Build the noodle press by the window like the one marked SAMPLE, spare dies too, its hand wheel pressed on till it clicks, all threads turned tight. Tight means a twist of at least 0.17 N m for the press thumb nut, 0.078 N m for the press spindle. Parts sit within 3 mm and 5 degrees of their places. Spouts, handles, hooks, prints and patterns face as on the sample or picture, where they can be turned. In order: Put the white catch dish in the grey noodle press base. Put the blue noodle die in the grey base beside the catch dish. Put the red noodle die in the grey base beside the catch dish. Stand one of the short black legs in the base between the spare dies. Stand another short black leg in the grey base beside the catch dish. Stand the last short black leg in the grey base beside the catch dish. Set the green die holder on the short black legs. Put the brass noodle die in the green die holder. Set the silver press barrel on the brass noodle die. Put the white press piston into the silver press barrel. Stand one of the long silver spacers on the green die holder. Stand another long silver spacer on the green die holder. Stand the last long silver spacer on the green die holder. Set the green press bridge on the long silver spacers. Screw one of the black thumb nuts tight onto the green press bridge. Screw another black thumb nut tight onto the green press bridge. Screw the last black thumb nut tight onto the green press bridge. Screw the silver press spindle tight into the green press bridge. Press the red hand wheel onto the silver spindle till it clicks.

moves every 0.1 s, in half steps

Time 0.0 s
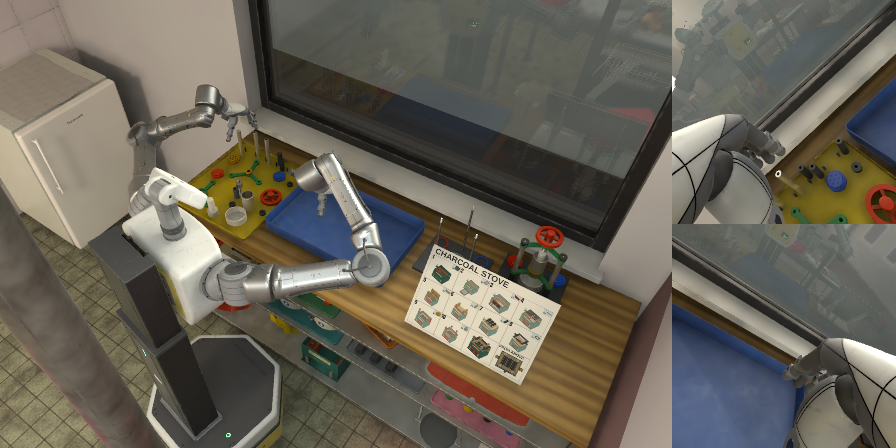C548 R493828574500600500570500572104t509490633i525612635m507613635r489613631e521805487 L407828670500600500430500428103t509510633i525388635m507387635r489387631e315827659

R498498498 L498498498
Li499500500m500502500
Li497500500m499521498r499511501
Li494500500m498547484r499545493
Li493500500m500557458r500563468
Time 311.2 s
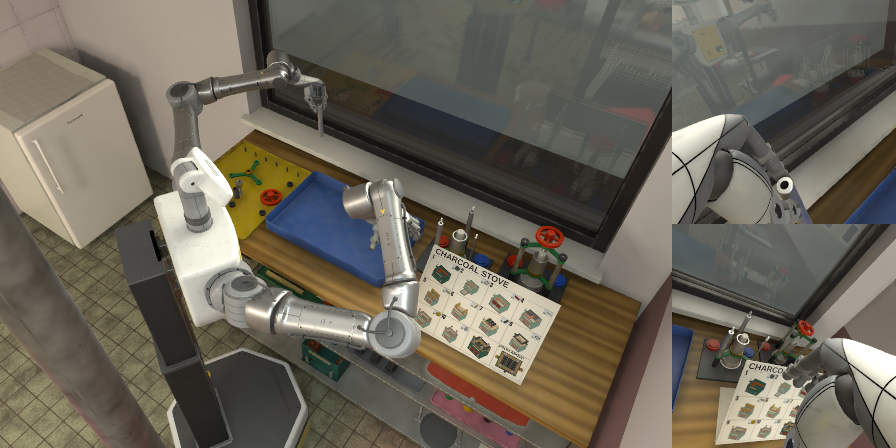C548 R537789498499600500592501540104t509490633i525612635m506613635r489613631e527765412 L485805672520594473421500439004t516464634i519436635m507451567r489454560e366774644

B506474475
B503488487
B505490488
B511480478
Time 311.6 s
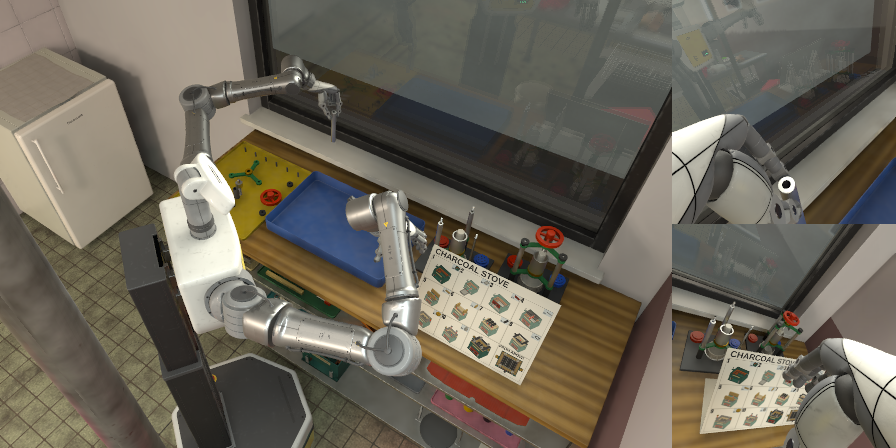C548 R539788489500600499593500536104t509490633i525612635m506613635r489613631e529765399 L496806665520594472418500443004t516464634i519436635m507451567r489454560e380774639

B518465465
B523454455
B525449450
B524451451
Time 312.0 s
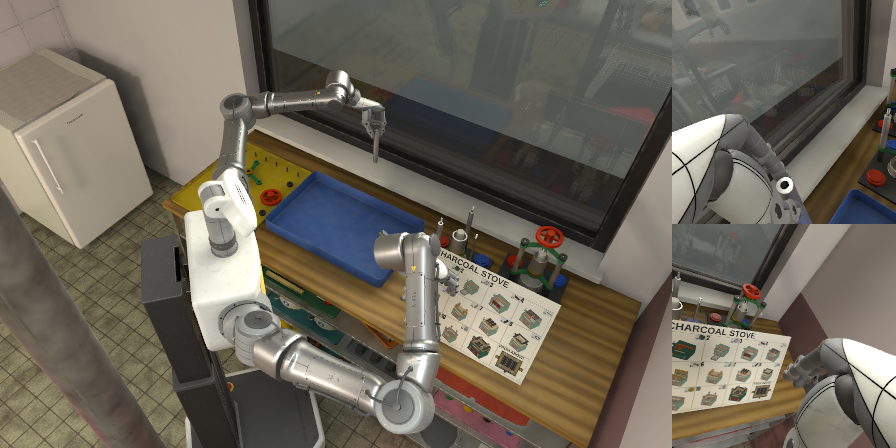C548 R557790452499600500597501522104t509490633i525612635m506613635r489613631e531766368 L538805632515594470411500455004t516463634i519436635m507451567r489454560e414775627

B520458457
B515469468
B508484483
B505492490
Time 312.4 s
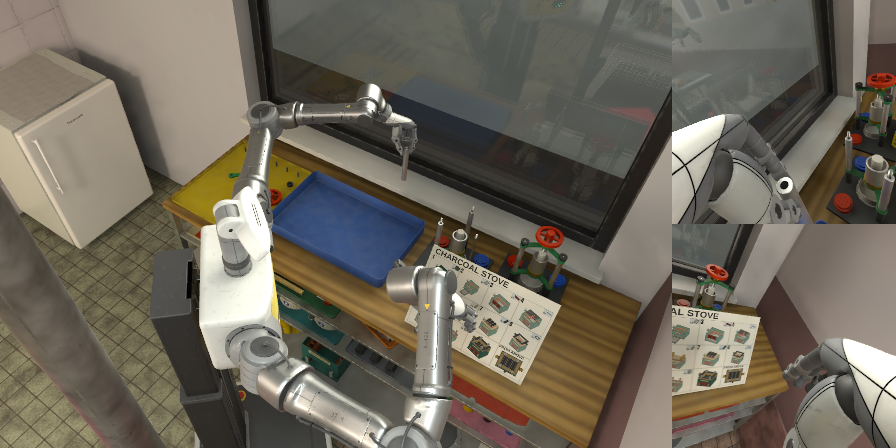C548 R562789432500600500599500515104t509490633i525612635m506613635r489613631e531765347 L557805613513594469408500462004t516464634i519436635m507451567r489454560e438774614

L495502508 B510488484
B521476471
B529464459
Lt505480493 B534457452
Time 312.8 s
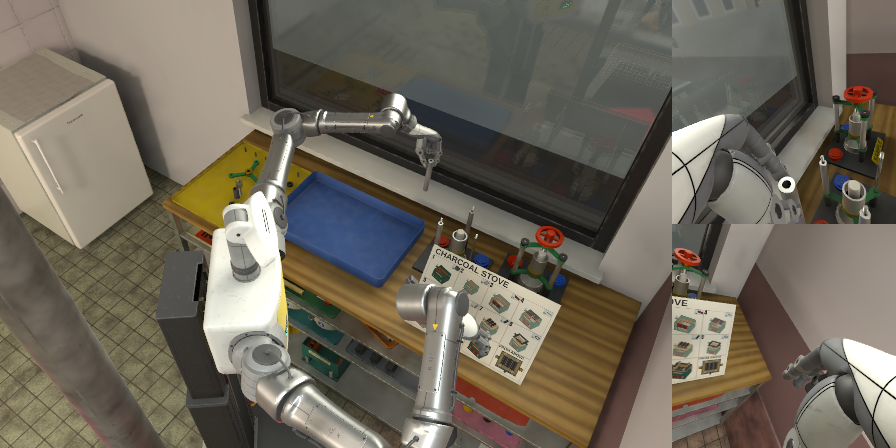C548 R569789412500600499600500506104t509490633i525612635m506613635r489613631e530766331 L581806592510594467404500471004t516464634i519436635m507451567r489454560e459775605

B535455449
Lt505480493 B532460454
Lt505480493 B526468462
Lt506480493 B517480476
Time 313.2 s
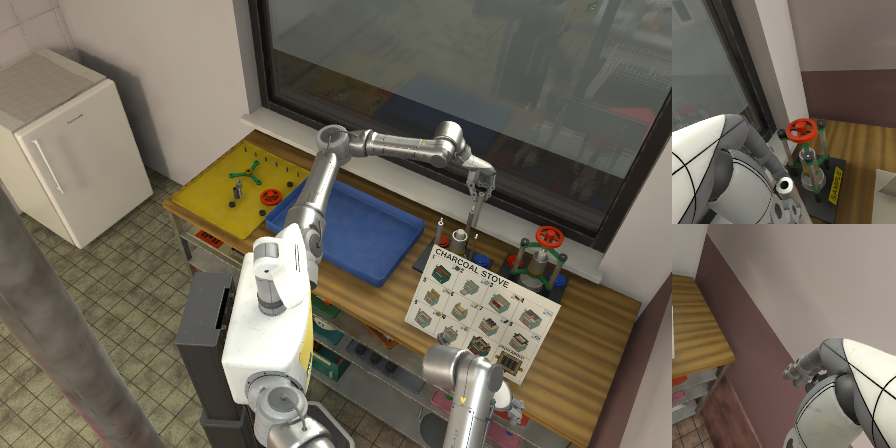C548 R577789377499600501600501493104t509490633i525612635m506613635r489613631e528765303 L612805555506594467401500483004t516463634i519436635m507451567r489454560e493774584

Lt506480493 B507492489
Lt506480493
Lt506480493
Lt506479493
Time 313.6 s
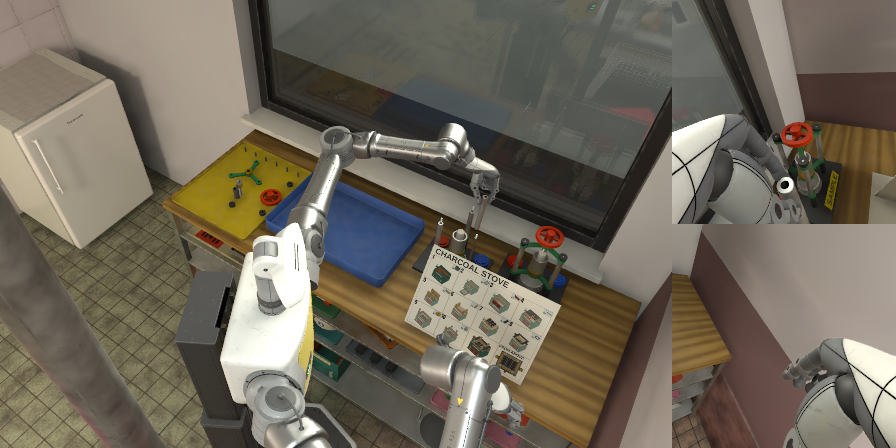C548 R576788378500600500600500492104t509490633i525612635m506613635r489613631e527765299 L613805555506594466401500484004t516463634i519436635m507451567r489454560e498774581

Lt506479493
Lt506480493
Lt506480493
Lt507480493
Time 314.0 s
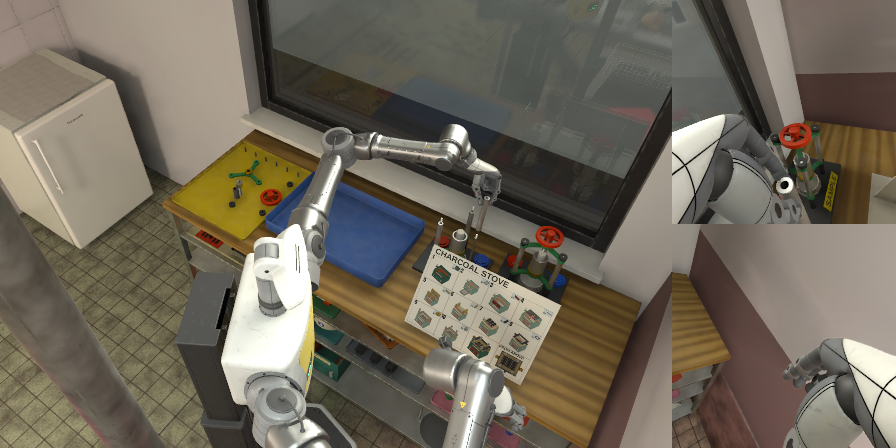C548 R577789376499600500600501492104t509490633i525612635m506613635r489613631e527765299 L614805553505594466401500484003t516463634i519436635m507451567r489454560e498774581

Lt507480493
Lt507480493
Lt507480493
L498504496t507480493
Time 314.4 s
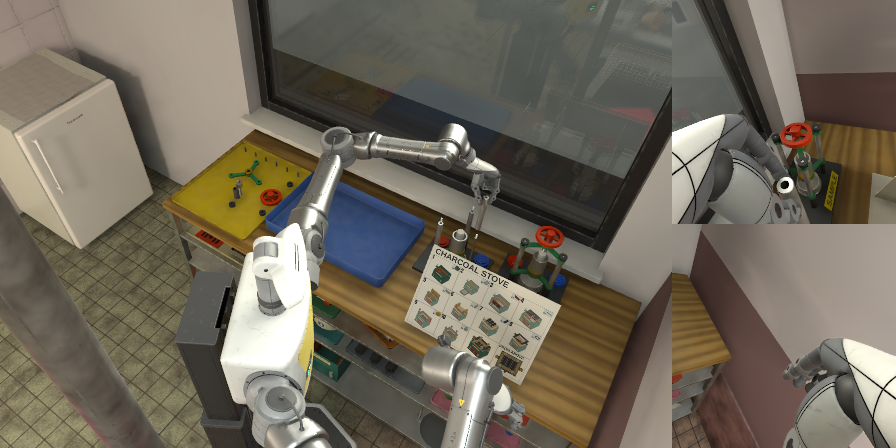C548 R577789377500600500600500492104t509490633i525612635m506613635r489613631e528765299 L613805554506594466401500484003t516463634i519436635m507451567r489454560e498774581

L498514496t507480493
L498522498t507480493
L498522498t507480493
L496514498t508480493
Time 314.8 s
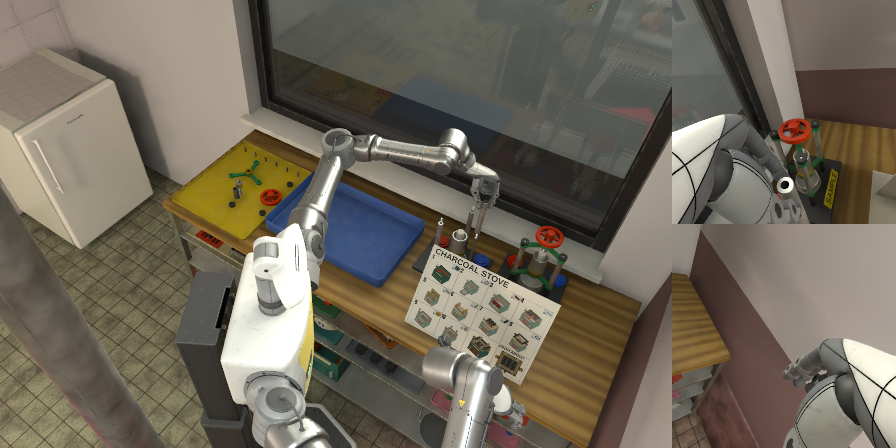C548 R577789377500600500600500492104t509490633i525612635m506613635r489613631e528765299 L614810554505594466401500484003t516463634i519436635m507451567r489454560e498776581

L496504498t508480493
Lt508480493
Lt508480493
Lt508479493
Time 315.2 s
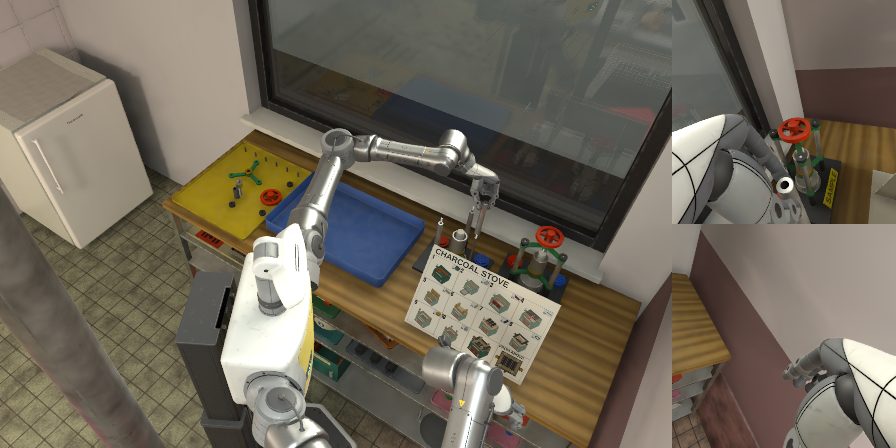C548 R577789377500600500600500492104t509490633i525612635m506613635r489613631e527765299 L614810554506594466401500484003t516463634i519436635m507451567r489454560e498776581

Lt508479493
L496498498t508480493
L496502498504502498500t508480493
L496508496506502497500t509480492
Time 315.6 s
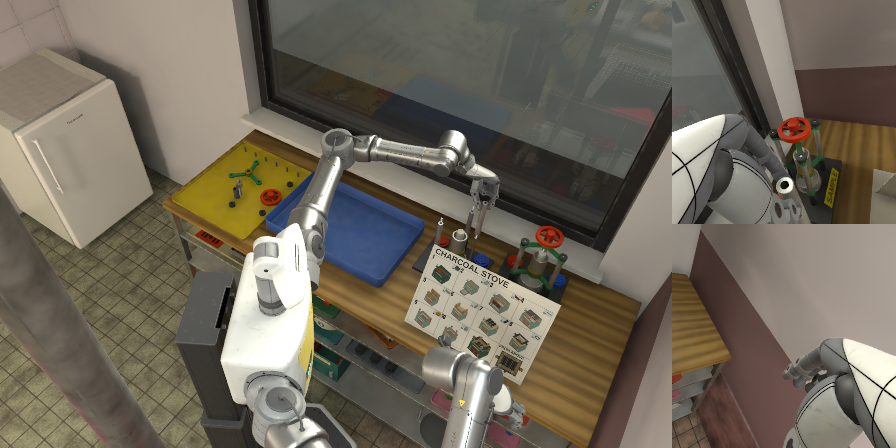C548 R577789377500600500600500492104t509490633i525612635m506613635r489613631e528765299 L614811554506595468401501485003t516463634i519436635m507451567r489454560e498776581

L496510496t509479492
L496510498502500498500t509480493
L496510498t509480493
L496512498t509480493
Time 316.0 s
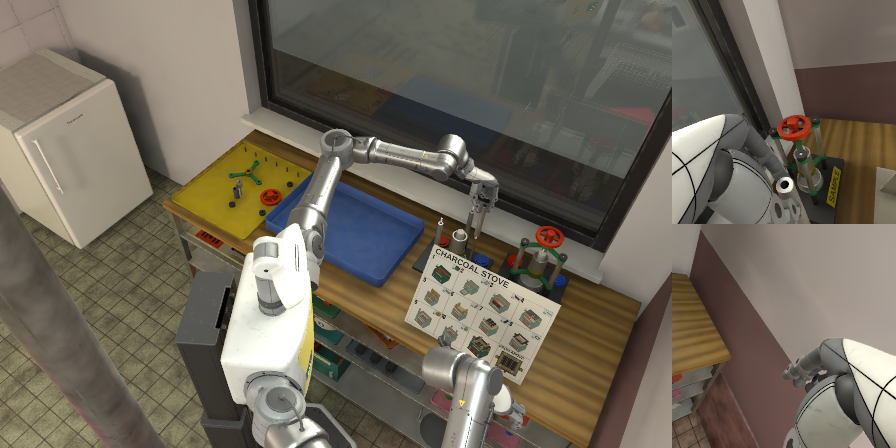C548 R577789377500600500600500492104t509490633i525612635m506613635r489613631e528765299 L614814553507595469401502485003t516463634i519436635m507451567r489454560e497777581

L496512498t509480493
L496510498t509480493
Lt509480493
Lt510480493
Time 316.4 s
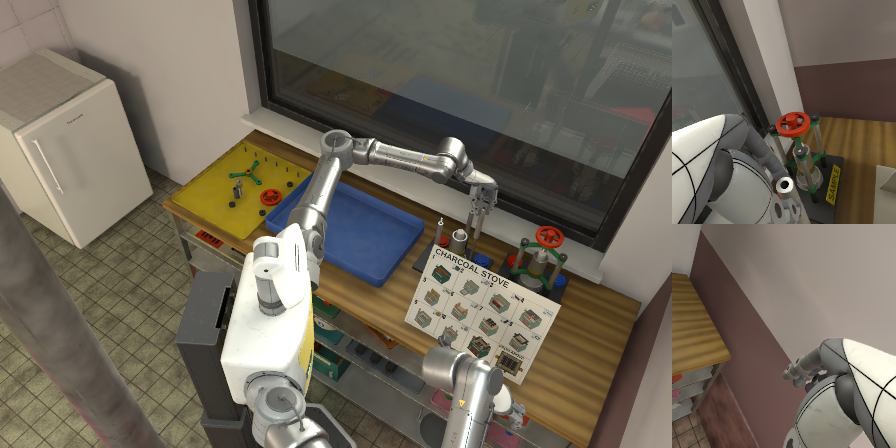C548 R577789377500600500600500492104t509490633i525612635m506613635r489613631e528765299 L613816553507595469401502485003t516463634i519436635m507451567r489454560e497778581

Lt510480493
Lt510480493
Lt510480493
Lt510480493
L498496498t510480493
Lt510480493
Lt510480493
Lt510480493
Lt510480493
Lt510480493
L498498500t510480493
Lt510480493
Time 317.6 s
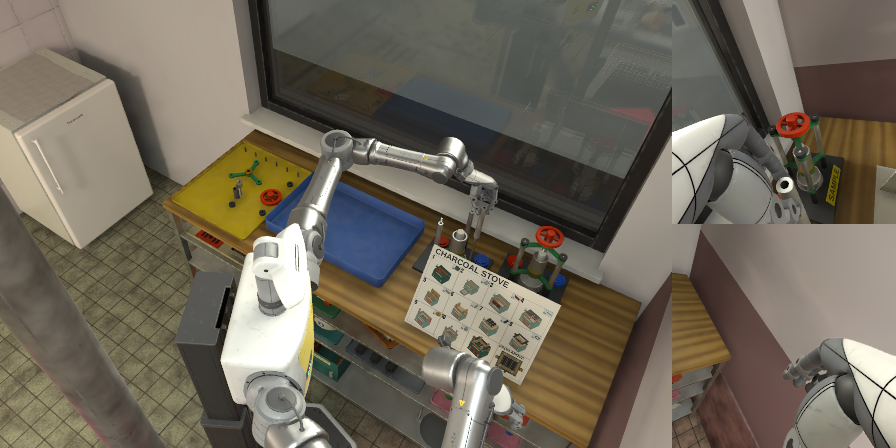C548 R577789377500600500600500492104t509490633i525612635m506613635r489613631e528765299 L614816553507595469401502485003t516463634i519436635m507451567r489454560e497778581

L496504500t510480493
L496510498t510480493
L496510498t510480493
Lt510480493
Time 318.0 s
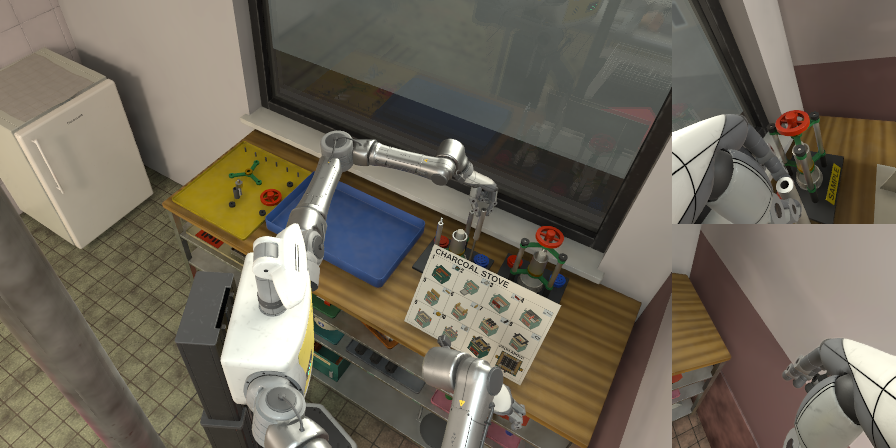C548 R577789377500600500600500492104t509490633i525612635m506613635r489613631e528765299 L614818553507595469401502485003t516463634i519436635m507451567r489454560e497779581

Lt510480493
Lt510480493
Lt510480493
L496508498t510480493
L496522498502500500500t510480493
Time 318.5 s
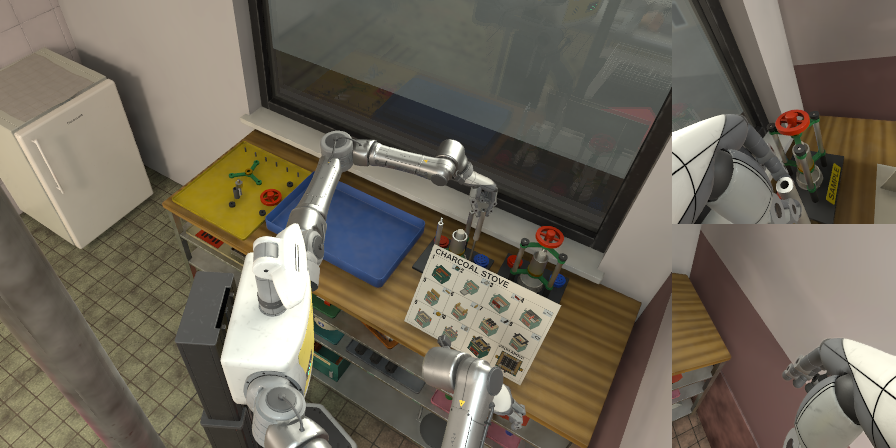C548 R577789377500600500600500492104t509490633i525612635m506613635r489613631e528765299 L614819553507595469401502485003t516463634i519436635m507451567r489454560e497779581

L496544500t510480493
L496560500t510480493
L496572498t510480493
L496576498t510480493
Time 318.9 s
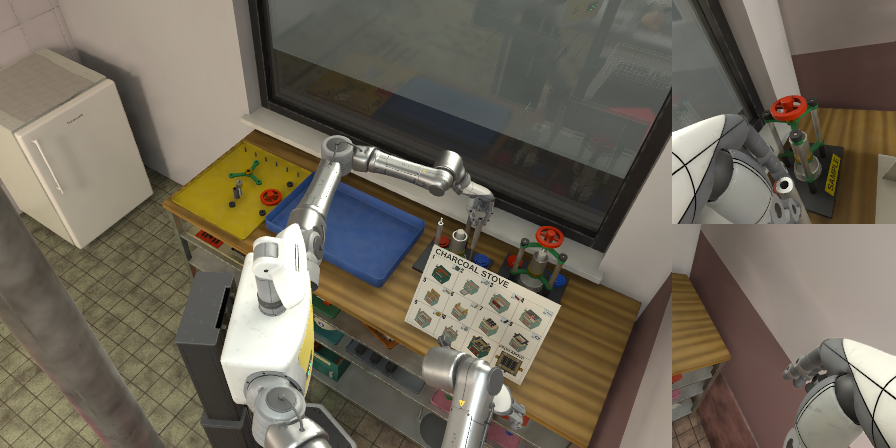C548 R577789377500600500600500492104t509490633i525612635m506613635r489613631e528765299 L614831554507595470401502485003t516463634i519436635m507451567r489454560e497784582

L496576498t510480493
L496576498t510480493
L496568498t510480493
L496554500t510480493
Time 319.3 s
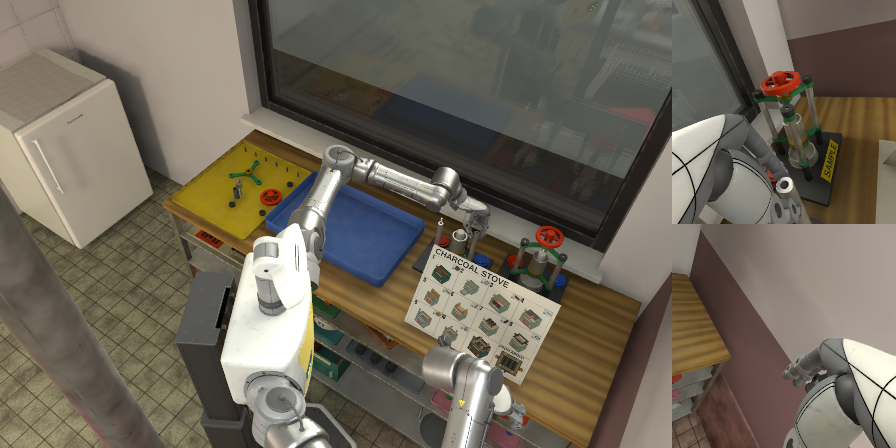C548 R577789377500600500600500492104t509490633i525612635m506613635r489613631e528765299 L613848553507595470401502485003t516463634i519436635m507451567r489454560e497794581

L496540500t510480493
L496526498t510480493
L496512500t510480493
Lt510480493
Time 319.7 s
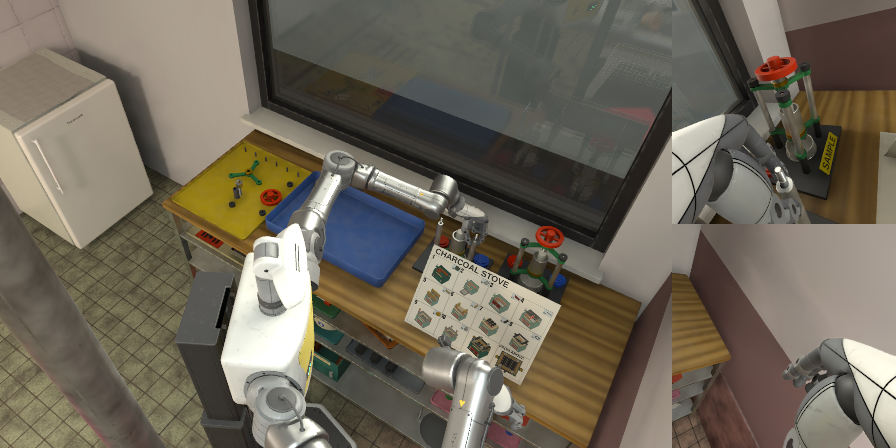C548 R577789377500600500600500492104t509490633i525612635m506613635r489613631e527765299 L613854553507595470401502485003t516463634i519435636m507451567r489454560e497798581

Lt510480493
Lt510480493
Lt510481493
Lt505491497i500510497
Lt500501500i500499500
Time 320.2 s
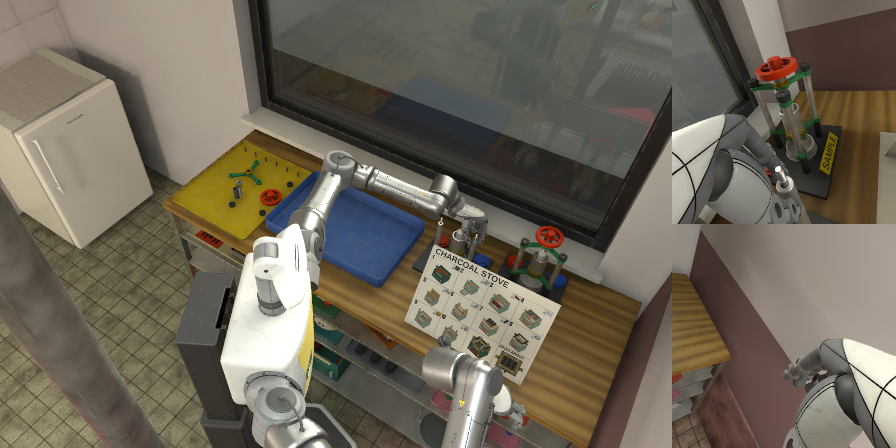C548 R577789377500600500600500492104t509490633i525612635m506613635r489613631e528765299 L613854553507595470401502485003t516463634i519435636m507451567r489454560e497798581

hold
hold
L498498498t500501500i500500499
Lt500502500i500499500
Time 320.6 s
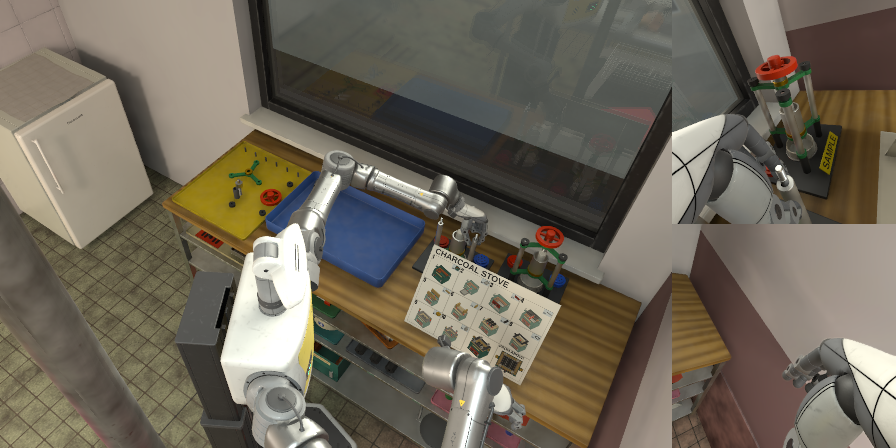C548 R577789377500600500600500492104t509490633i525612635m506613635r489613631e528765299 L613855554507595470401502485006t516465634i519433635m507451567r489454560e497798581

Lt499506500i500495500m500500501r500501501
Li498495500m500501506r500502505
Li498497500m500502508r500501507
Lm500502508r500500507
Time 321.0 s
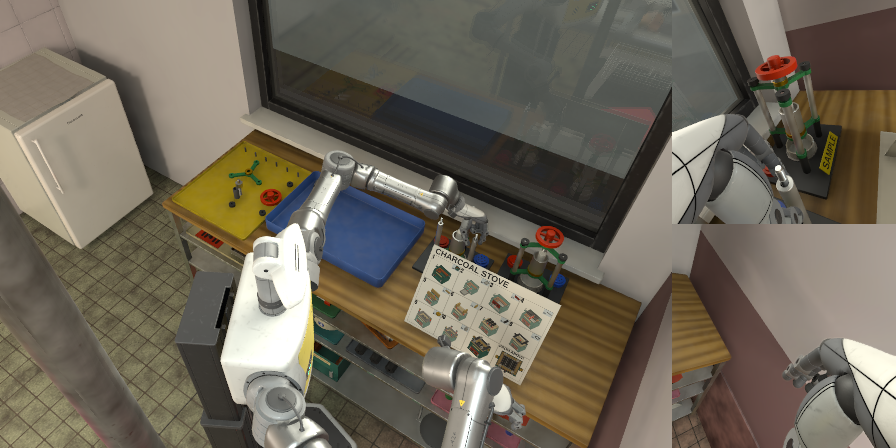C548 R577789377500600500600500492104t509490633i525612635m506613635r489613631e528765299 L613854554507595470401502485013t515470634i517428636m507453574r489455566e497798581

L498488500502500500500m500500502r500501506
L496472502506500501500i499501500m500500502
L492460519510502501500m500500502
L485454543516506502500r500500501
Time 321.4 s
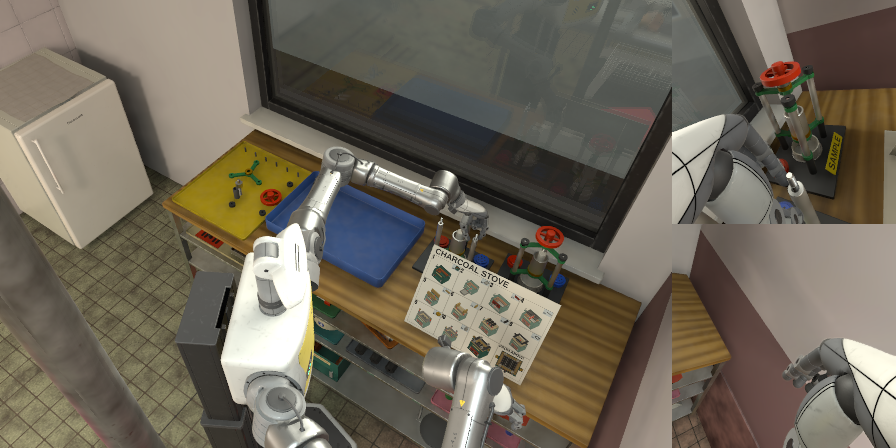C548 R577789377500600500600500492104t509490633i525612635m506613635r489613631e528765299 L613849557506597475401502486013t515470634i516428636m507453577r489456570e497794581

L481452562522508504500m500500502
L480450570528508505500m500500502
L480452570528506505500
L483456565524506505500m499499502
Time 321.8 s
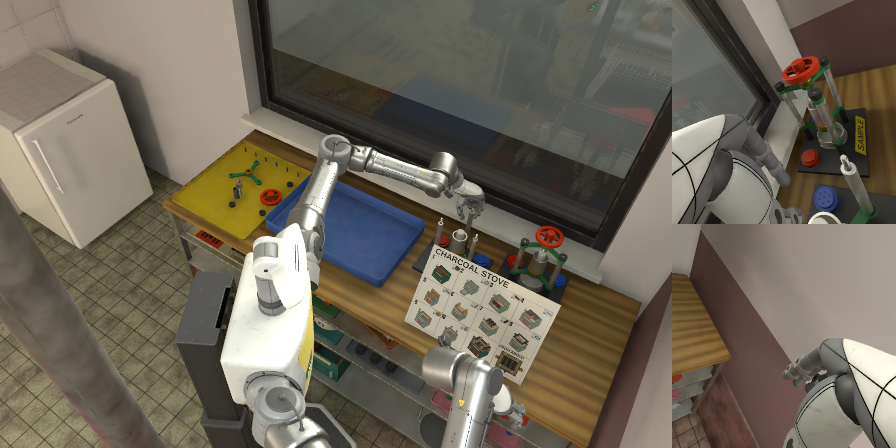C548 R577789377500600500600500492104t509490633i525612635m506613635r489613631e528765299 L609840572502600493400501491013t515470634i516428636m507454579r489456571e494783582

L484464551518506504500
L488472537512504501500
L492482519
L495490508
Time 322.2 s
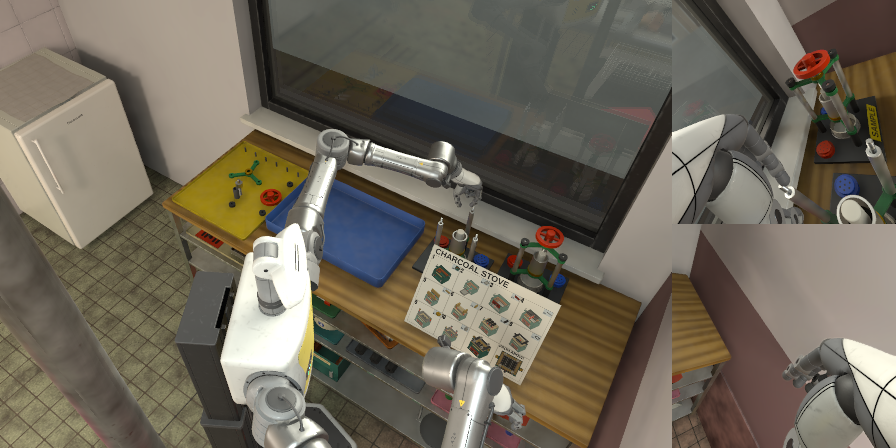C548 R577789377500600500600500492104t509490633i525612635m506613635r489613631e528765299 L607835580501600500400501494013t515470634i516428636m506453580r489456571e493778582

hold
hold
L496498498502500500500
B497503505
B488510517
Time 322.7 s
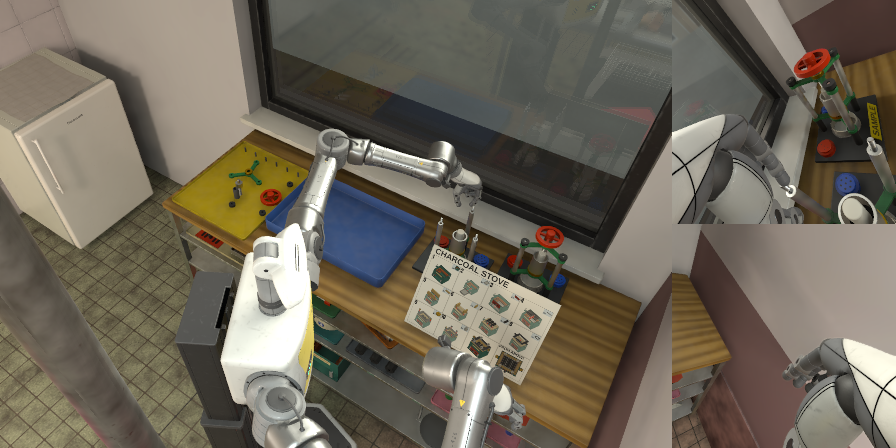C548 R577789377500600500600500493104t509490633i525612635m506613635r489613631e528765300 L606835580500600501400500494013t515470634i516428636m506453580r489456571e492778583

B476519533
B465526547
B457532558
B453535564
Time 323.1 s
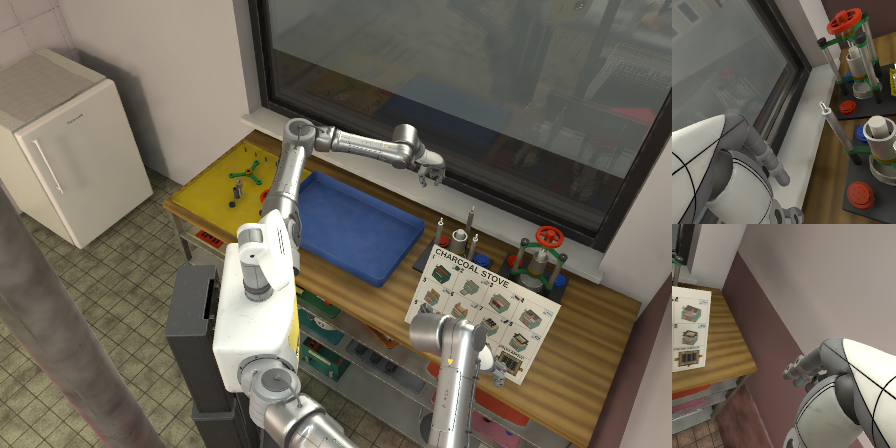C548 R570789405500600500600500505104t509490633i525612635m506613635r489613631e531765322 L573835610500600501402500481013t515470634i516428636m506453580r489456571e459776598

B452536565
B456533561
B463528551
B473520538
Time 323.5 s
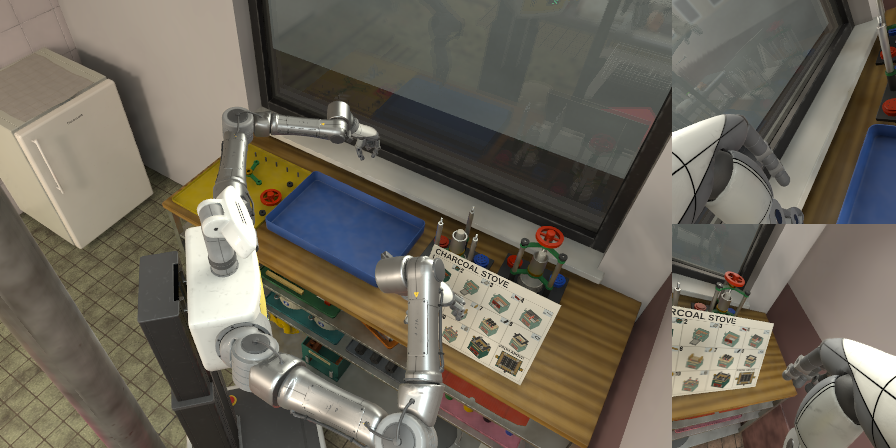C548 R554788443500600499597500523104t509490633i525612635m506613635r489613631e531765353 L521835645501600500407501464013t515470634i516428636m506453580r489456571e412777612

L505496490 B485511521
B494506511
B493512516
B486524532
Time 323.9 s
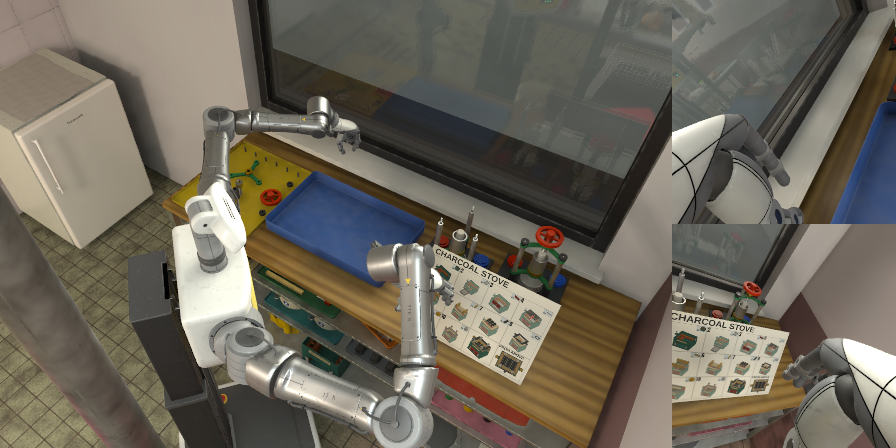C548 R551790451499600500596501528104t509490633i525612635m506613635r489613631e530766362 L507834652500600501409500459013t515470634i516428636m506453580r489456571e398778615

B477536547
B471545558
B467550564
B466550565
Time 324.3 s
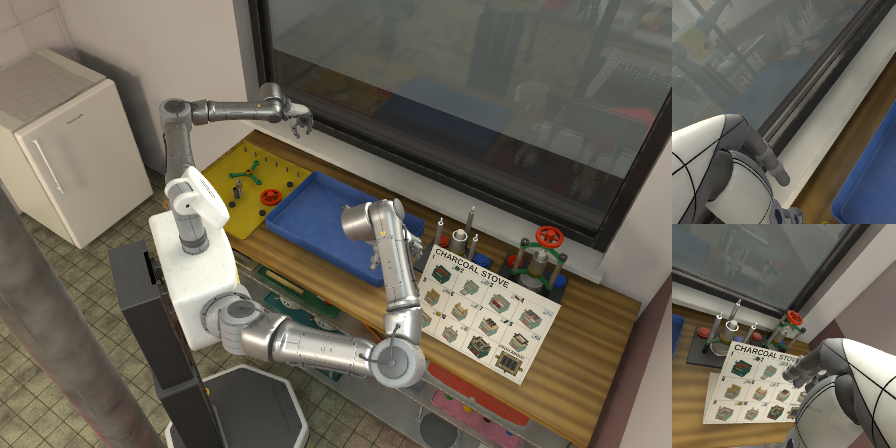C548 R531788490500600500590500543104t509490633i525612635m506613635r489613631e528765397 L456835680500600501417500445013t515470634i516428636m506453580r489456571e356777624

L505494490500500500500 B469545560
B475538551
B482528538
B490516522
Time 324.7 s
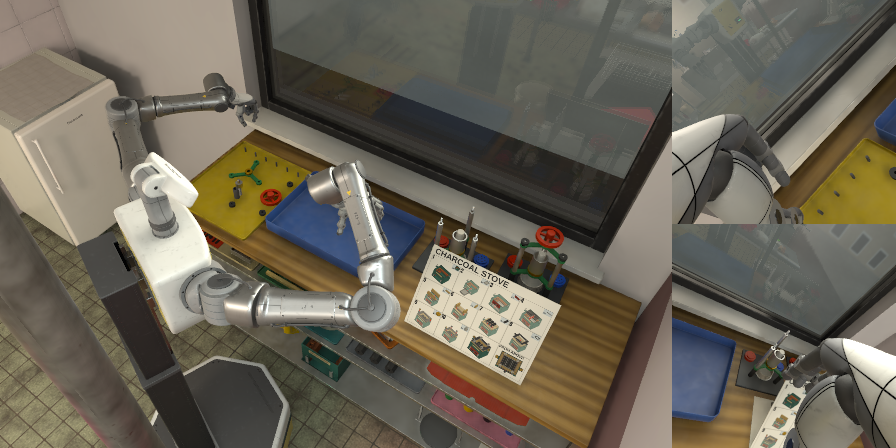C548 R510788519500600499583500556104t509490633i525612635m506613635r489613631e520765427 L407835697501600500426501433013t515470634i516428636m506453580r489456571e317777627

hold
L507496495
hold
hold
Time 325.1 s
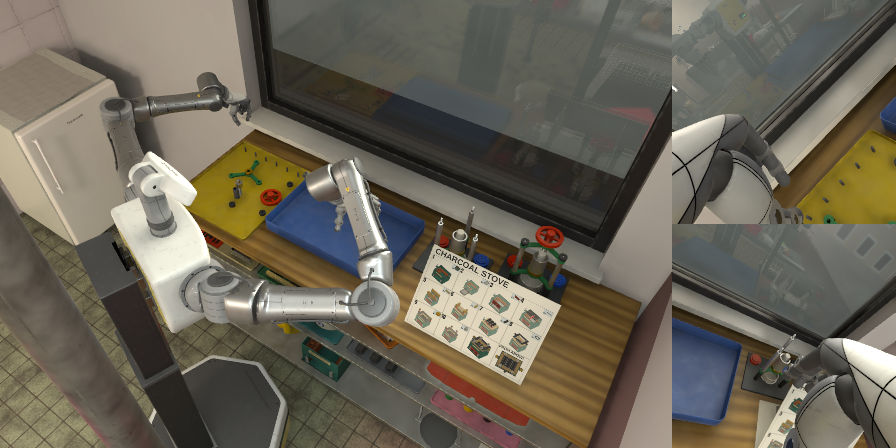C548 R510789521499600500582501557104t509490633i525612635m506613635r489613631e520765430 L404835697500600501427500432013t515470634i516428636m506453580r489456571e313778627

hold
hold
hold
hold
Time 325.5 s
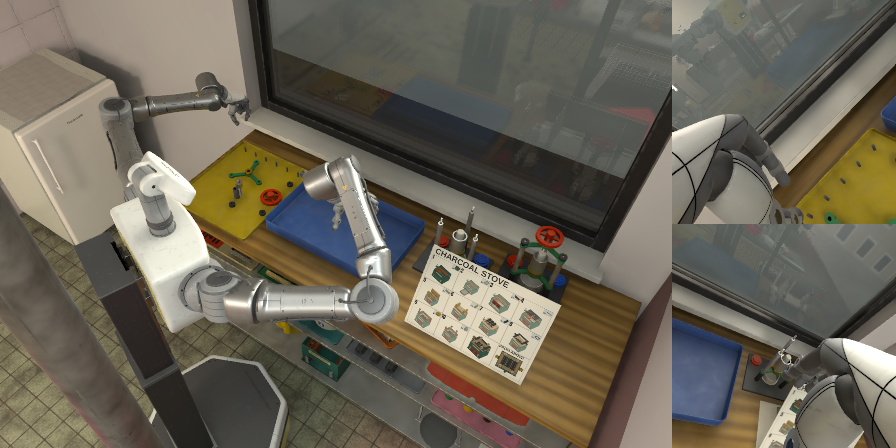C548 R508789522500600500582500557104t509490633i525612635m506613635r489613631e520765431 L402835698500600500427500432013t515470634i516428636m506453580r489456571e313778627

hold
hold
L496514496
L496536498
